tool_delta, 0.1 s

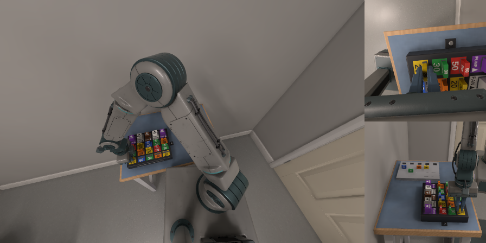R -278 651 227, 0 100 0, -23 0 97, 8. Camera 710, 0 81 59, 100 0 0

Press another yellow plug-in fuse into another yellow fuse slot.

R500500513500500500492
